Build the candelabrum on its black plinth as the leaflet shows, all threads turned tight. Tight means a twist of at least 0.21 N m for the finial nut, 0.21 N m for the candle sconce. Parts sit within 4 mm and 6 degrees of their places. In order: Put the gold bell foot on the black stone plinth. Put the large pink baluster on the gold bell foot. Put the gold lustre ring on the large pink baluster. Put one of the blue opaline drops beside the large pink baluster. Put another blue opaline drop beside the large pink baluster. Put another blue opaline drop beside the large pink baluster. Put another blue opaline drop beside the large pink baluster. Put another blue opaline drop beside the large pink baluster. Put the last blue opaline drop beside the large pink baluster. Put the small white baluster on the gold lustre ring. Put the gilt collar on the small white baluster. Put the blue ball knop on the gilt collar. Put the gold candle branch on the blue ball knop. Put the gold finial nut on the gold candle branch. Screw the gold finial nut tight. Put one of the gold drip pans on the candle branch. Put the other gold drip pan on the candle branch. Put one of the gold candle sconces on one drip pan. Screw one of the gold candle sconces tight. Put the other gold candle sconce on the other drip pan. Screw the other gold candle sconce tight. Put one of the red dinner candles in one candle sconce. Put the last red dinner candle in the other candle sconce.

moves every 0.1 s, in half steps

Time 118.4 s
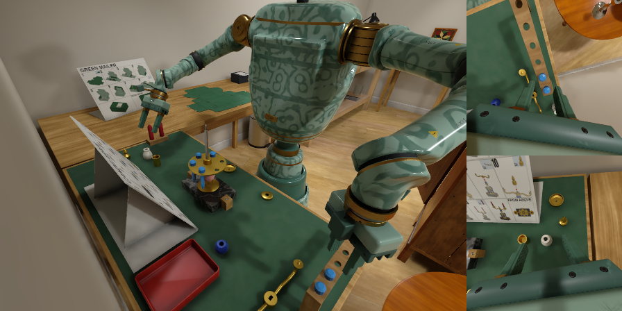C534 R415607456469581451414498551069e455556551 L554599312499600500525500403038e613522350

L496528502
L492556504
L494568504
L498560502500500500500e480522499
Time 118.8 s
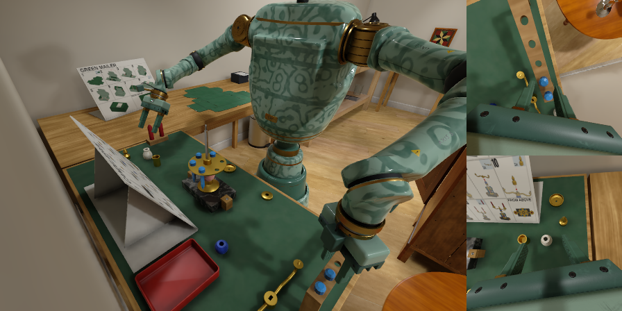C534 R415607455469581451414498551069e455556551 L553609312499600500525500403038e609526350

L500538502e484512499
L500514502500500500462
L502504500
L500502500
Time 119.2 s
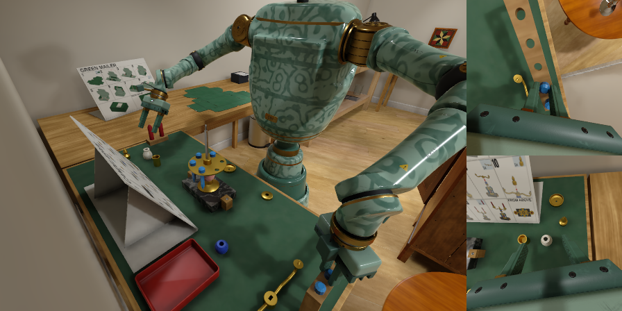C534 R415607456469581451414498551069e455556551 L553615313499600500525501403020e607528350

hold
hold
L500474500
L500442500498500500500
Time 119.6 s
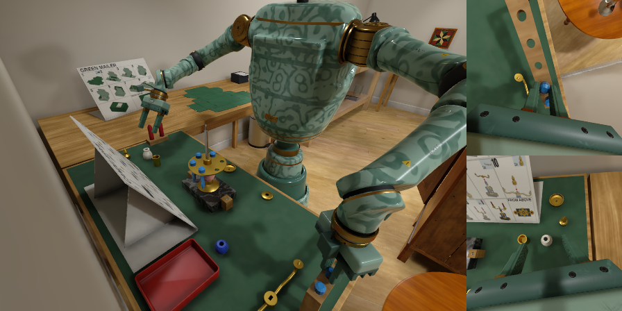C534 R415607455469581451414498551069e455556551 L553611312499600500525500403020e608527350

L502414500
L500402502500502500500
L496416506502508500500
L493440512502516498500
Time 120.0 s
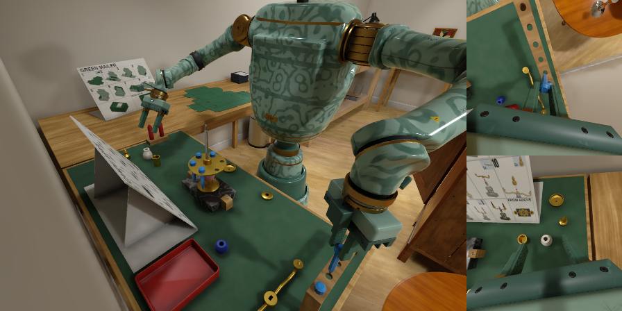C534 R415607456469581451414498551069e455556551 L552593313499600500521500402020e613520350

L481468527500532500500
L472490541500548502500
L468500552500558502500e494498498
L465502556500564502500e492498498
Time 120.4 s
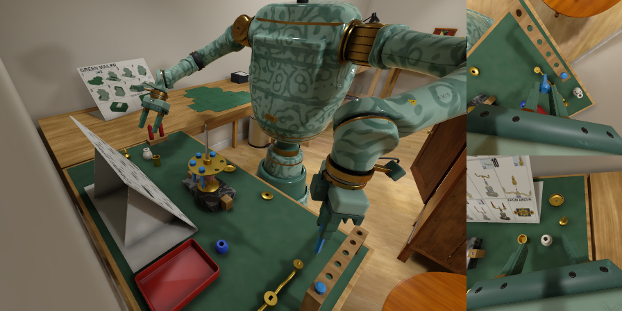C534 R415607456469581451414498551069e455556551 L546590323498600499482499402020e613518350

L463500558500566502500e484500497
L461498562502568502500
L459494564502568502500
L455492566502566502500
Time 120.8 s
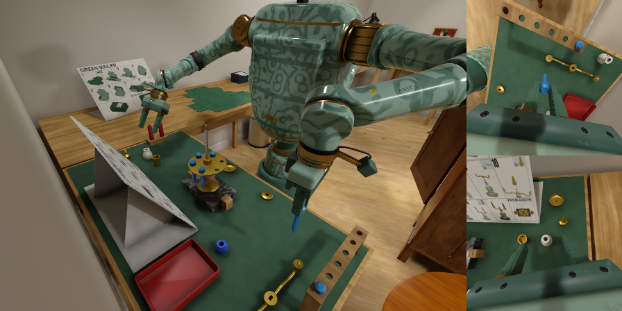C534 R415607455469581451414498551069e455556551 L537590337497600501435499424020e609519350

L451488568500566500500
L449484573500566500500
L448480575502566500500
L446480577502566500500
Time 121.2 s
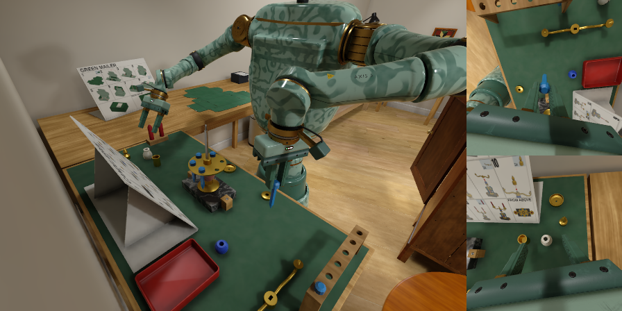C534 R415607456469581451414498551069e455556551 L525586353499600502406499466020e599519349

L446480577500568500500
L448480577500568500500e436490505
L450482575500566502500e434492509
L451486572500566502500
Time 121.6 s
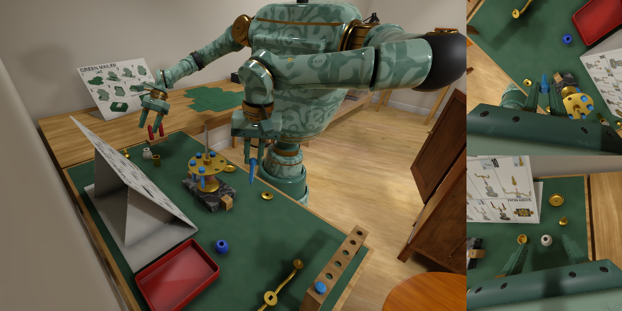C534 R415607455469581451414498551069e455556551 L513582370500600502402499518020e585517350

L453490570500566500500
L455494568500566500500
L457496566498566502500
L459498564498566502500
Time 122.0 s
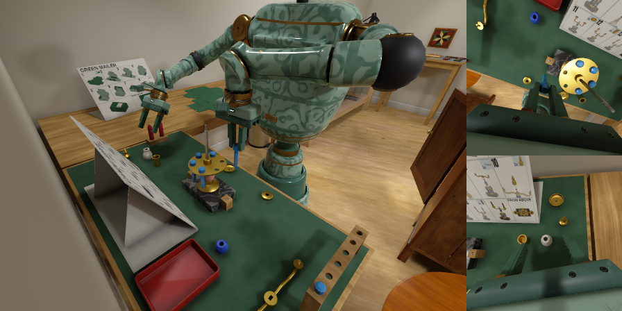C534 R415607455469581451414498551069e455556551 L504581385501600501424500564020e571519354

L461502562500566502500
L461502560500564502500
L465502556498562502500
L468500552498554502500
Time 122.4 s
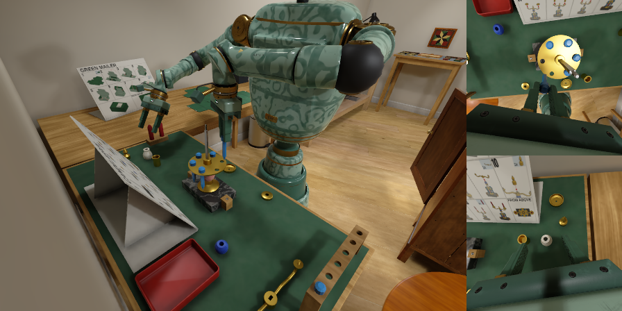C534 R415607456469581451414498551069e455556551 L495582398500600499463501593020e558522360

L482500535500536502500
L491500516500518502500
L496500506
L500500502500502500500
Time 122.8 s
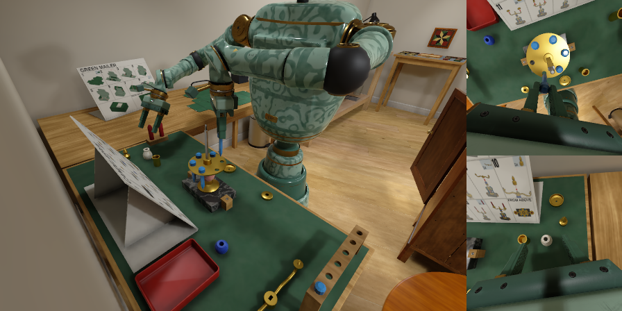C534 R415607455469581451414498551069e455556551 L493582402499600499475501597020e554524363

hold
hold
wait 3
L502516500502500502500
L506532500502498502500
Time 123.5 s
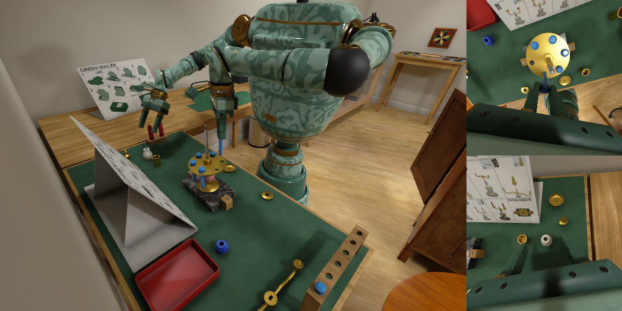C534 R415607456469581451414498551069e455556551 L493584402499600500476500597020e555525362

L506532500
L502526500
L500514502
hold
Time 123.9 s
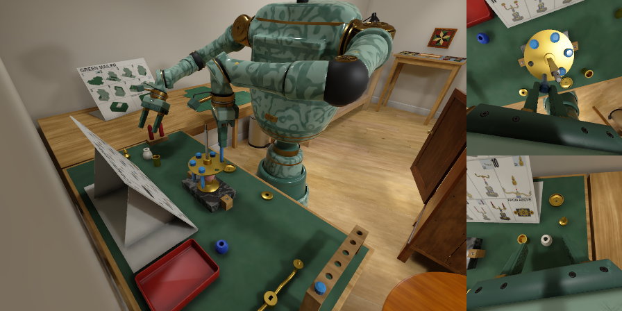C534 R415607456469581451414498551069e455556551 L493589401499600500475500597020e555529362

hold
hold
L502518500
L500538500
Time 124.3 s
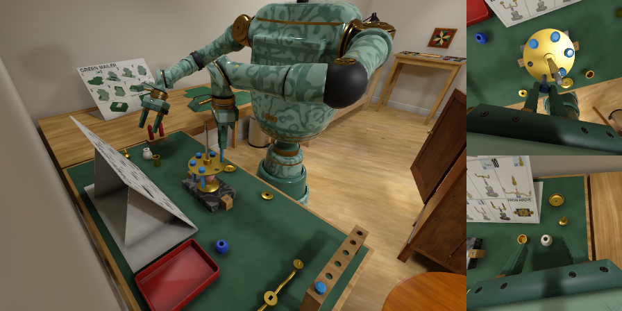C534 R415607456469581451414498551069e455556551 L494592401499600500475500597020e555531363

L500550500
L500554500
L502544500
L502530502
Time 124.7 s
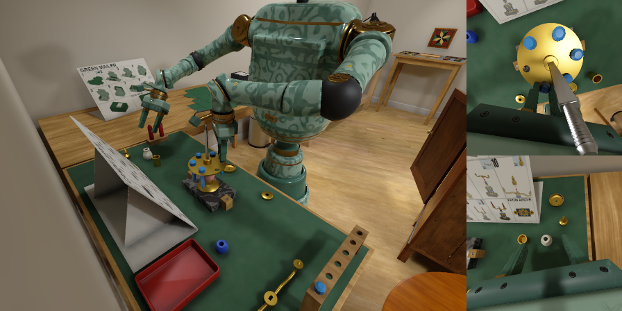C534 R415607456469581451414498551069e455556551 L494603401499600500475500597020e556538364

L500518500
L500510500500500500518
hold
hold
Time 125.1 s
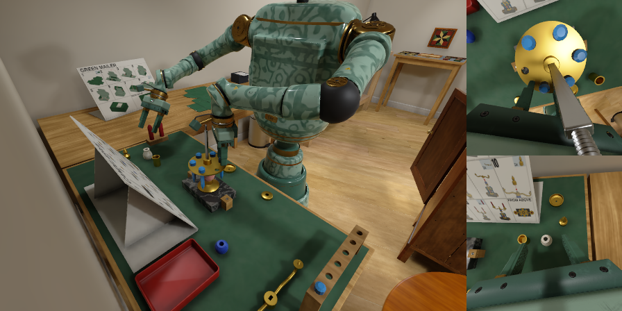C534 R415607456469581451414498551069e455556551 L493605402499600500475500597038e556540365

hold
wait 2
L502474500
L504452496
L513458477500494500500
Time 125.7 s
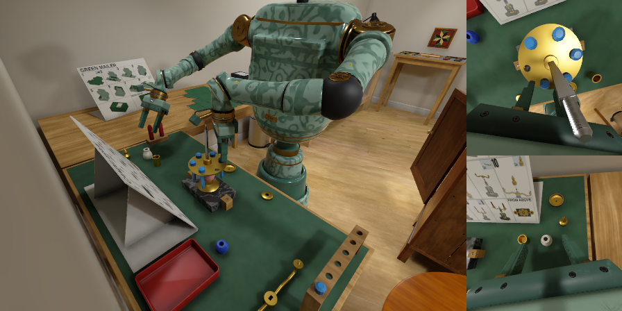C534 R415607456469581451414498551069e455556551 L494600401499600500475500597038e556536363

L526476457500486500500
L539492434500478500500
L548500418502474500500
L552502409502472500500
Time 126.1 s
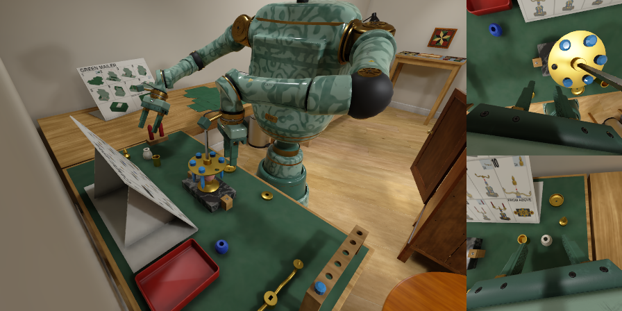C534 R415607455469581451414498551069e455556551 L501597387498600500461499592038e568534356

L552502407500470498500
L552504407500470498500
L552504407500470500500
L554502407500472500500
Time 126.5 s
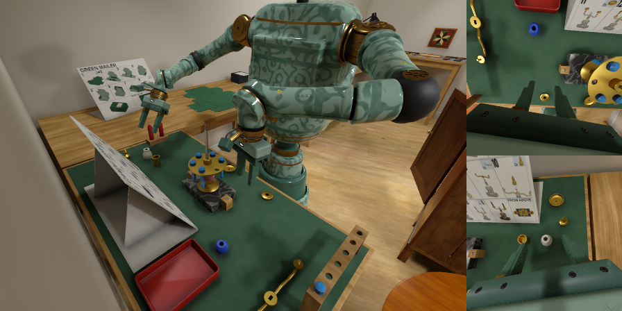C534 R415607456469581451414498551069e455556551 L513598366498600501441498580038e584533351

L554502407500472500500
L552502409500472498500
L552504409500470498500
L552504407498470500500
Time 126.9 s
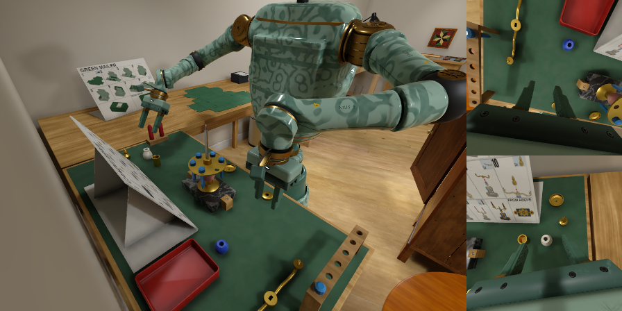C534 R415607456469581451414498551069e455556551 L525598346499600501424498565038e597532350

L552502407498470500500
L552502407500472500500e528490499
L552502407500472500500
L552502407498470500500
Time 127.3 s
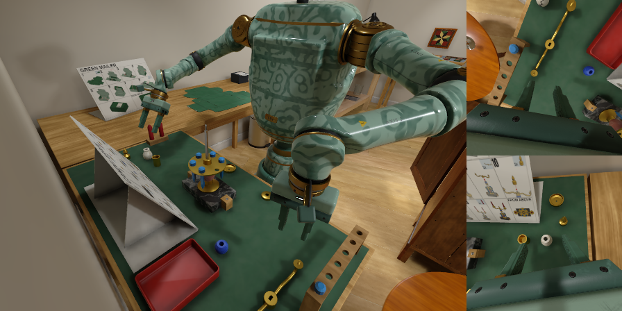C534 R415607456469581451414498551069e455556551 L536599325498600501411498546038e604531350

L550502409498472500500
L544502422500476498500
L535502438500480498500
L518500465498488500500
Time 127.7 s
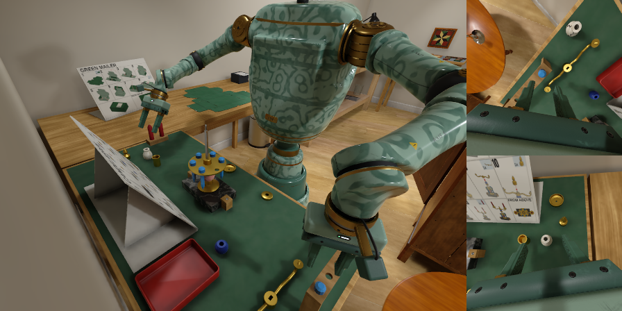C534 R415607455469581451414498551069e455556551 L546600307499600501404498529038e604532350

L507498488
L502498498
hold
hold
hold
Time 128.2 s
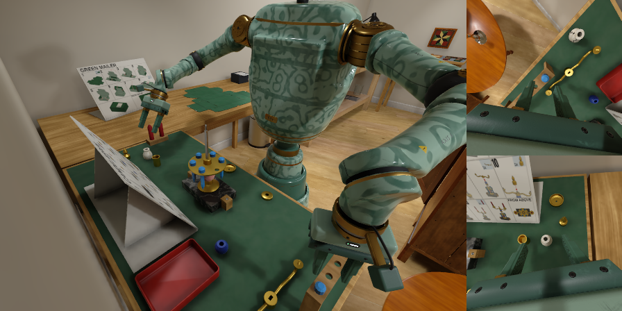C534 R415607455469581451414498551069e455556551 L547600305499600500404499527038e604532350

hold
hold
L498500500
hold
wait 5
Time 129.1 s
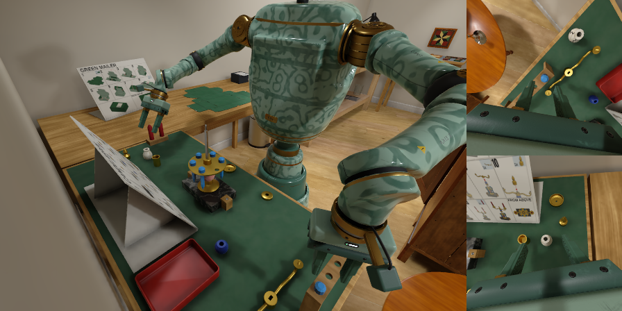C534 R415607455469581451414498551069e455556551 L547600305499600500404499527038e603532350

L500524506
L500552508
L500562506498500498500
L500556504
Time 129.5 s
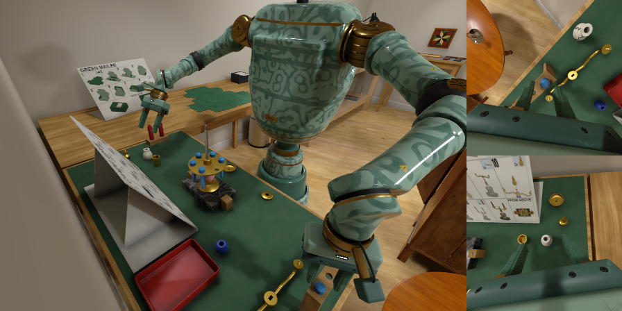C534 R415607455469581451414498551069e455556551 L547611306500600500404500527038e602536351

L500536502
L500514500500500502462
L500504500
L502502500
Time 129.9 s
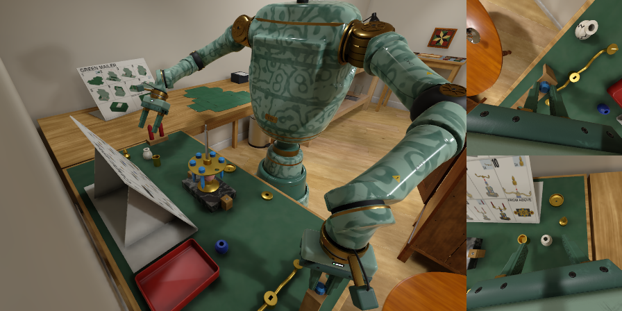C534 R415607456469581451414498551069e455556551 L546614307499600500404499527020e601538351

hold
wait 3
L502474500
L502446500500500498500e510468494
L500420502
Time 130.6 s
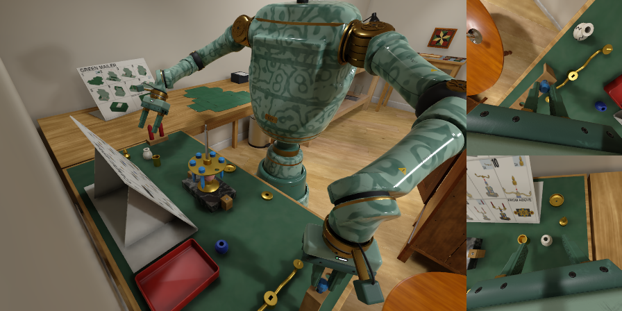C534 R415607455469581451414498551069e455556551 L547610306499600500404499527020e602535350

L498408504
L496416506500504500500
L491434514500508500500
L476460535502520498500
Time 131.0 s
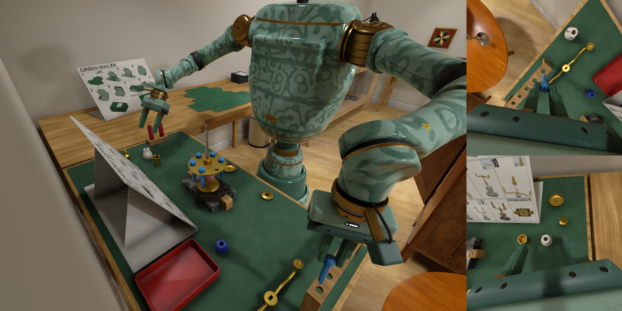C534 R415607455469581451414498551069e455556551 L545591308499600499405499530020e606528350

L461482556504532498500
L449494573504542498500
L444496581504548498500
L444494585504550498500e466494498
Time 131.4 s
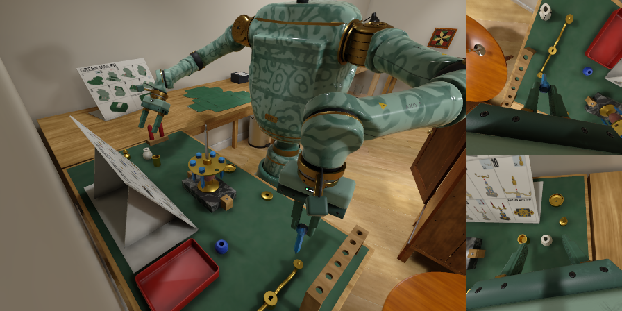C534 R415607455469581451414498551069e455556551 L535589323501600501418500558020e602528349

L444492585502550498500
L444490583502552500500
L444490583502552500500
L444488583502554500500
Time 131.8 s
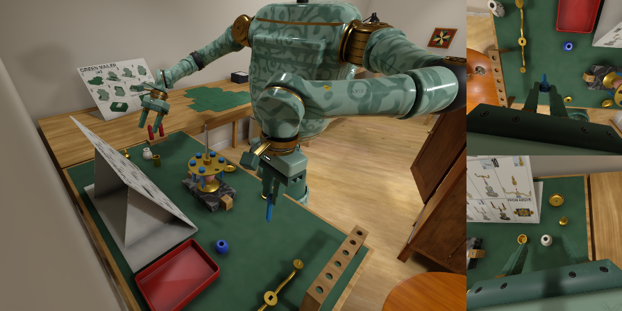C534 R415607455469581451414498551069e455556551 L522587342503600501447501585020e593527349

L446486583502554498500
L446486583500554500500
L444486583500556502500
L444488585500556502500
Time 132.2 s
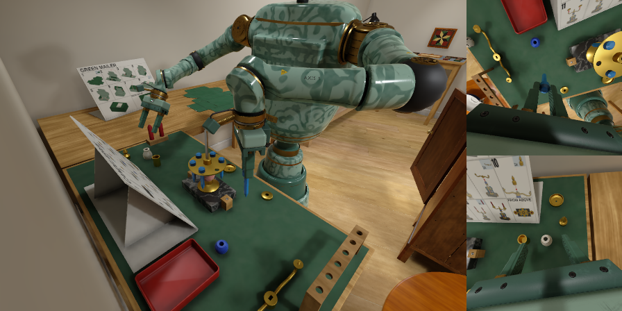C534 R415607456469581451414498551069e455556551 L510584360503600499488501599020e580528351

L446490585500554502500
L446492585500554502500
L446494585502552504500
L450496579502548504500
